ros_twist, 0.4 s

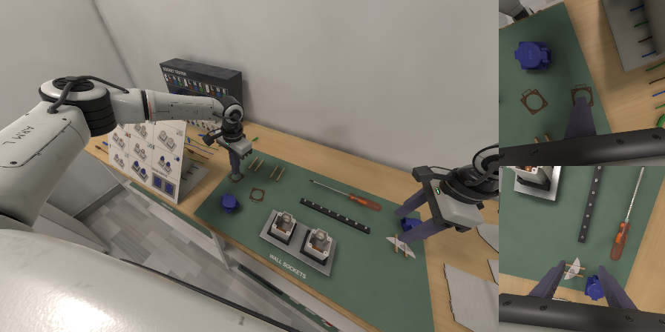R 463 -325 92, -1 1 -100, 99 -12 -1, 72. L 538 209 52, 0 0 -100, 42 91 0, 0. Base. Camera 145 25 546, 64 21 -74, 31 -95 0

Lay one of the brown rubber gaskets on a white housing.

right_twist: {linear: {x: 0.086, y: -0.162, z: -0.013}, angular: {x: 0.00, y: -0.01, z: 0.07}}
right_gripper: {position: 0.072}
left_twist: {linear: {x: 0.000, y: 0.000, z: 0.000}, angular: {x: 0.00, y: 0.00, z: 0.00}}
left_gripper: {position: 0.000}
cmd_vel: {linear: {x: 0.000, y: 0.000}, angular: {z: 0.000}}
